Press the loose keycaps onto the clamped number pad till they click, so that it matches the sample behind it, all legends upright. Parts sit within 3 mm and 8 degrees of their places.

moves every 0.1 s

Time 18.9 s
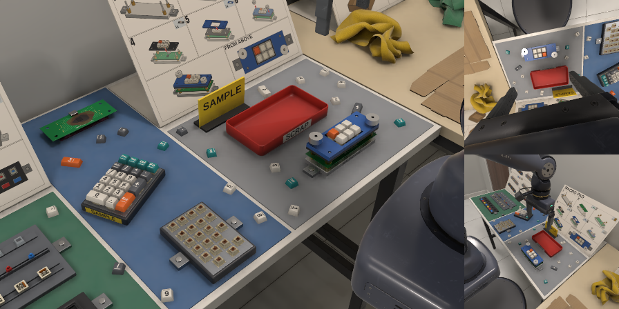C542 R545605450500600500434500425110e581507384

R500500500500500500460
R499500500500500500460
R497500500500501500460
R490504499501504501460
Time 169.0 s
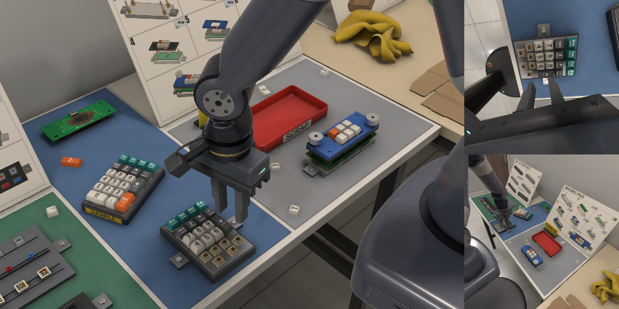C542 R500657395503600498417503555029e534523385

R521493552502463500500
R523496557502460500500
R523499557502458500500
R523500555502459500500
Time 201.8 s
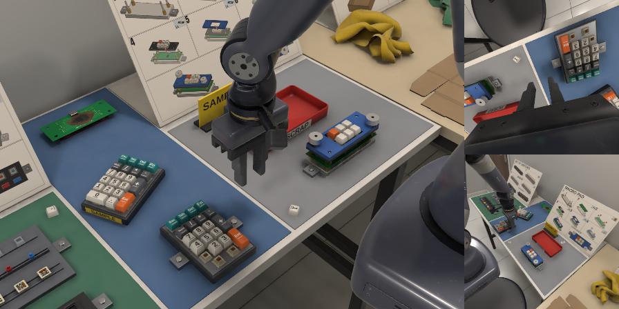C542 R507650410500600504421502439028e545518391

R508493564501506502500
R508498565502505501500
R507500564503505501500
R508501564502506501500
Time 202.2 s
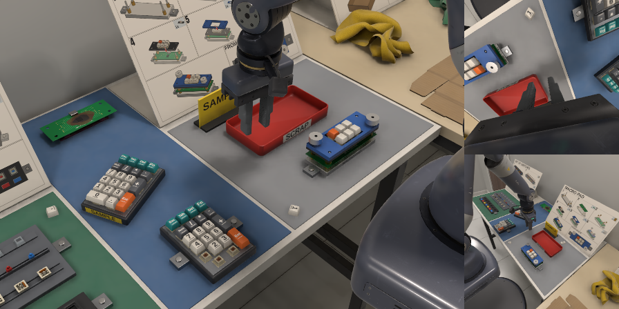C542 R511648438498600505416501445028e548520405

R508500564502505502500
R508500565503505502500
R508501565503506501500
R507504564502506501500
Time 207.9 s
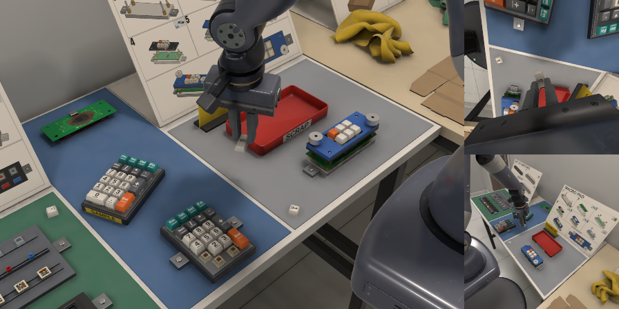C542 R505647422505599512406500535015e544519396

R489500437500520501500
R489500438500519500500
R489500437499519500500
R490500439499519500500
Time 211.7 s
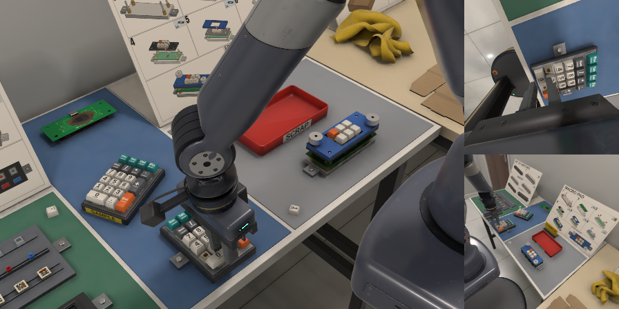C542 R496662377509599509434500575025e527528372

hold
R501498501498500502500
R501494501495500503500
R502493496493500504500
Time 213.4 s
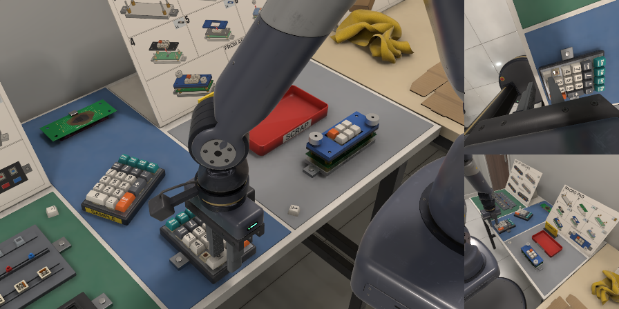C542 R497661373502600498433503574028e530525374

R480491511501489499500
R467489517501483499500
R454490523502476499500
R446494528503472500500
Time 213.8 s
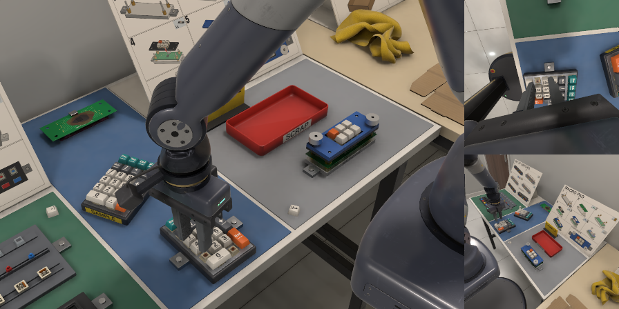C542 R483656380504600500417503556028e527528377

R442498529503470500500
R441499529503470500500
R440499529503469500500
R441500529503469501500
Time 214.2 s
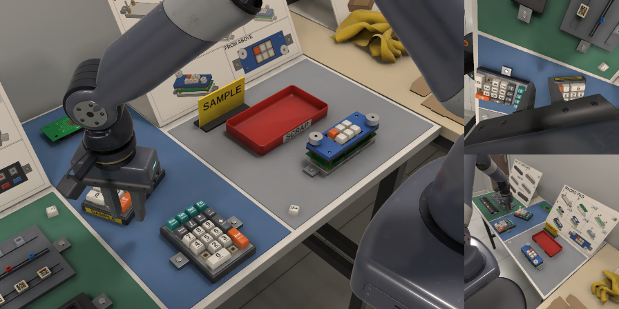C542 R457656392503600506401502514028e516539381

R441500529503469502500
R443500527503471502500
R450504523502474502500
R458509519502478502500
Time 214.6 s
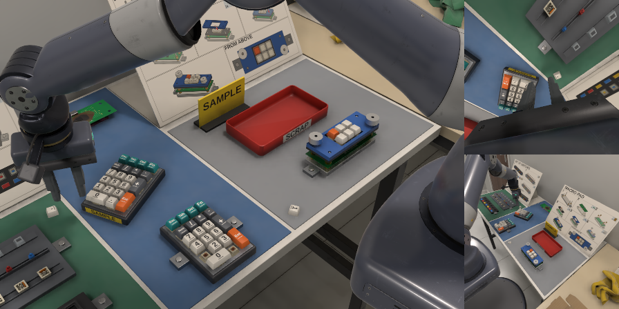C542 R433656404498599510404501471028e506555386

R471513513502485502500
R483515507501491502500
R493511504500496501500
R498506502500498501500
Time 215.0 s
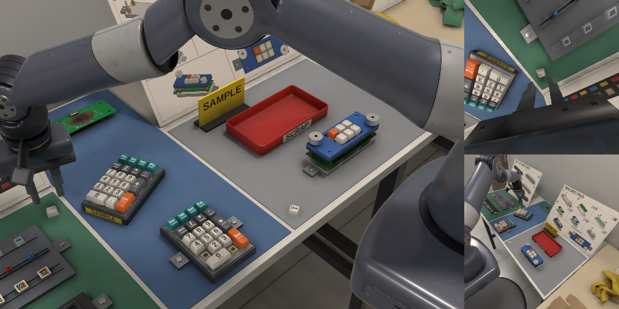C542 R424662408495599511410500456028e501567388

R500502500
hold
hold
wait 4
R501503500500500500497
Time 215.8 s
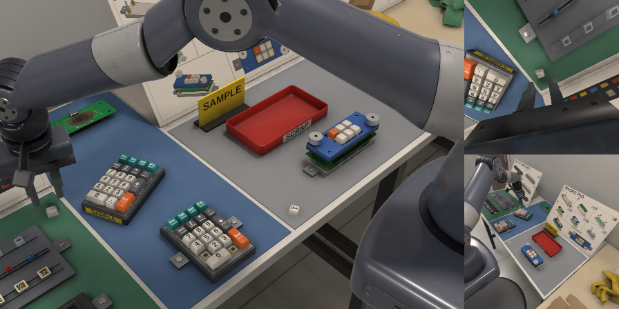C542 R423663408494599511411500455028e501567388

R501507499
R501509499500500500497
R501508500
R502505500500500500497
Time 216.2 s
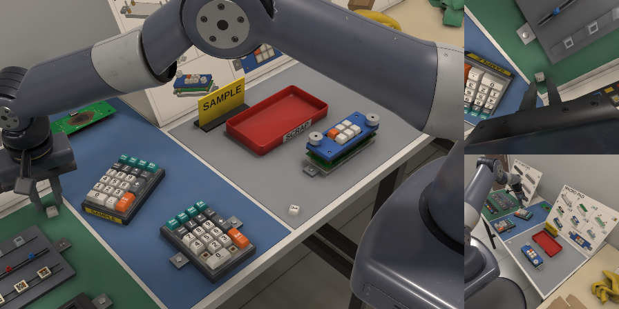C542 R423667408494599511411500455022e500569388

R502503500
R501501500500500500497
hold
R501498500500500500497
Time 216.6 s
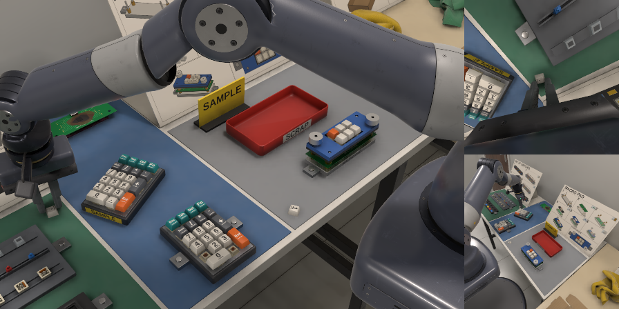C542 R423668408495599511411500455016e500570388

hold
R501498500500500501496
R501497500
R502493500500501500505
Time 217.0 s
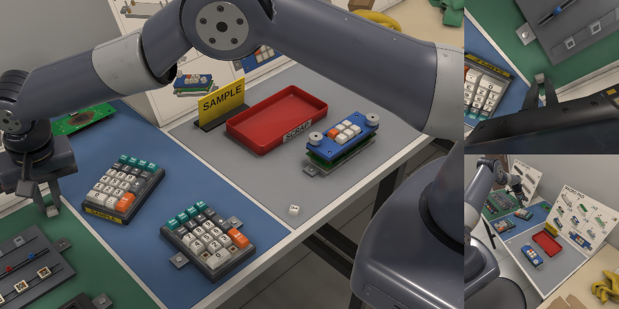C542 R423667408494599511411500455015e500569388

R505484499500502500500
R510477497500504500500
R523475493500510500500
R538478489500518500500
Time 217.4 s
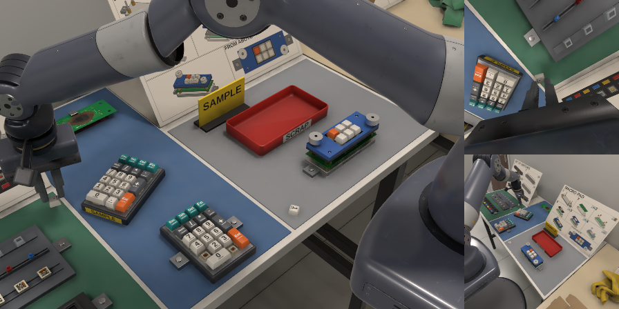C542 R428660406495599511407500463015e504560387

R551486485500524500500
R560494482500528500500
R565497480500530499500
R564498480500530499500
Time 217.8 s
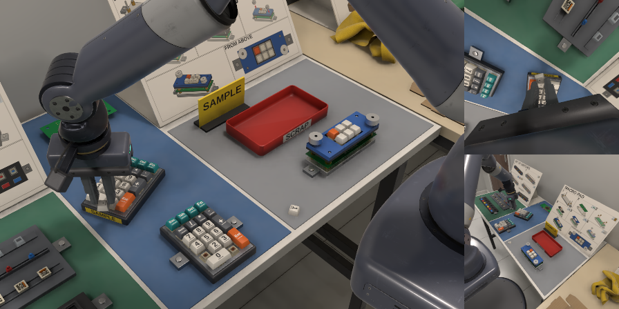C542 R452656399499599513400499502015e515541383

R564499480500530500500
R565499479499531500500
R563499479499530499500
R563499479500529499500
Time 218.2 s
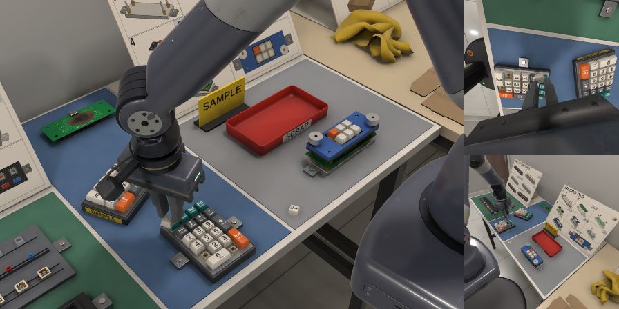C542 R480656389505599511411499546015e525529379

R556499482500526500500
R546500485500522500500
R531501490499515499500
R519501494499509499500
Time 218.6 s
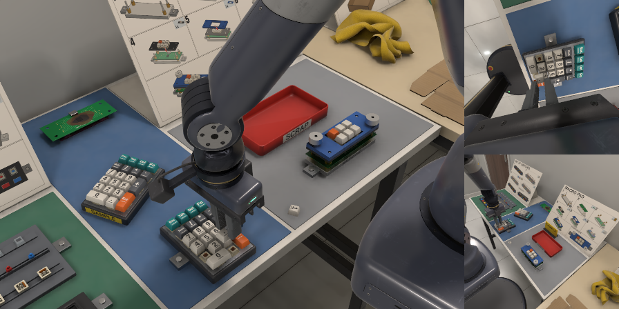C542 R499656383508599509431499572015e533523376

R510504497500505500500
R504507499
R501506500
R500503501
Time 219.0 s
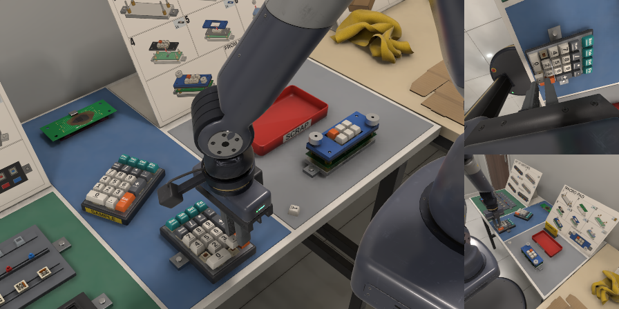C542 R502659382509599508434499575015e532524375

R500501501
hold
hold
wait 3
R502502500
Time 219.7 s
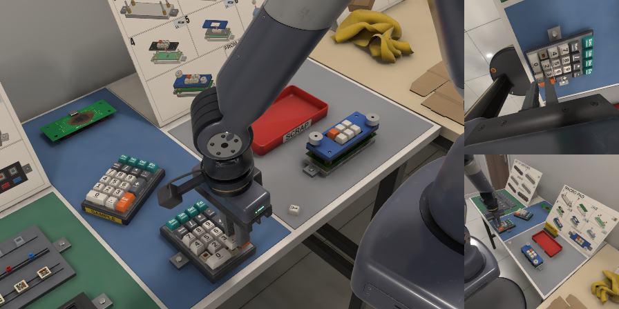C542 R501659382509599508434499575015e531524375

R502504500
R501505501
R501504501
R501503501
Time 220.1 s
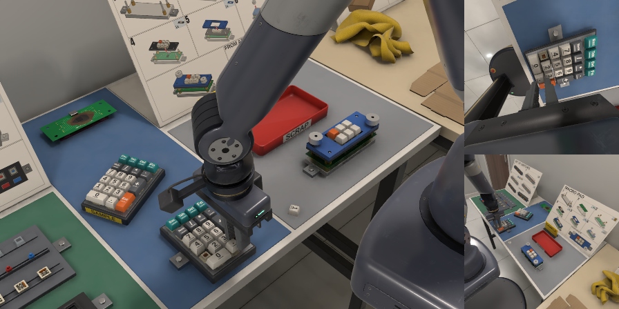C542 R502661382509599508434499575015e530526375

R501502500
hold
hold
R501500500500500500510
hold
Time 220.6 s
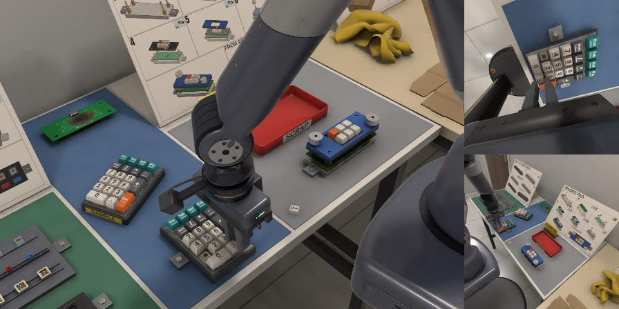C542 R502662382509599509434499575016e529526375

hold
hold
R501499501499500500500
R501496501496500502500
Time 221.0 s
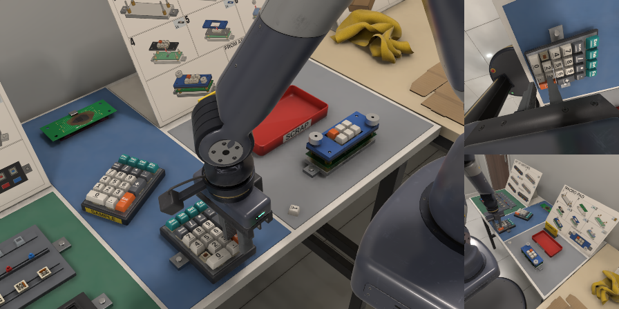C542 R502662382509599508434500575025e529526376

R501493499494500503500
R503495491494500504500
R503499485494500505500
R503504489496500503500
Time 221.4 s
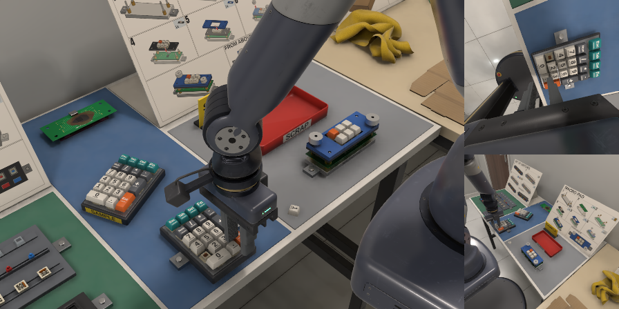C542 R502660378503600499434502575025e532524377

R502508497
R501510500499500500500
R501509500
R501509500
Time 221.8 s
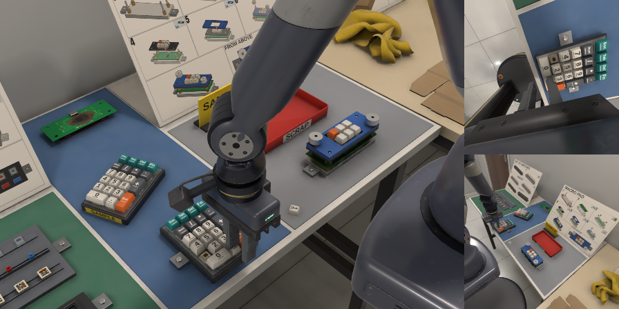C542 R503662377501600498434503575025e531525377

R501509500
hold
hold
R501502500
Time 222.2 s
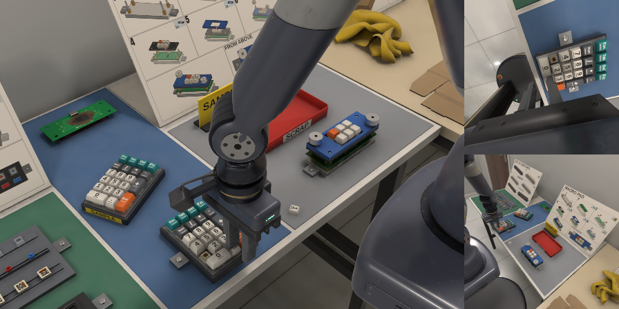C542 R503662377501600498434502575025e531525376

R501496500
R501493500
R501492500501500499500
R501488501503500498500
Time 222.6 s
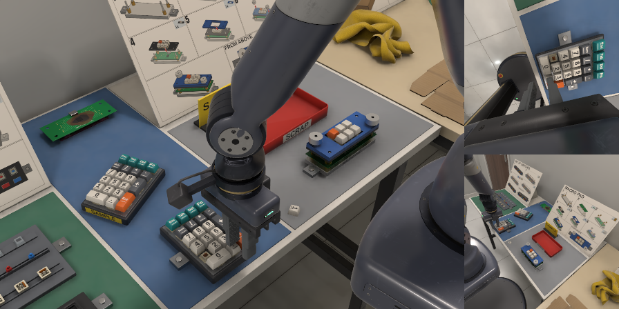C542 R503659377503600499434503575025e533523376

R500484501504500497500
R500481500505500497500
R501482500505500496500
R501487500504500497500
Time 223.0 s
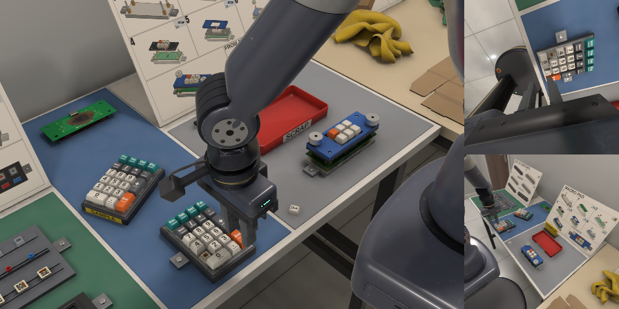C542 R503652377508599506434501575025e538520374

R500494501503500499500
hold
R501499500
hold
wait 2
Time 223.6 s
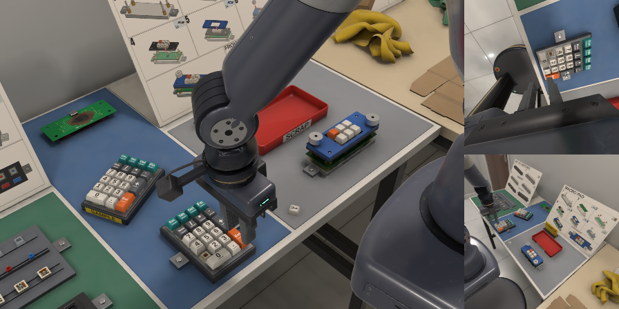C542 R502651377508599508434500575025e539519373

B498504500
B494516500
B489530500
B485542501
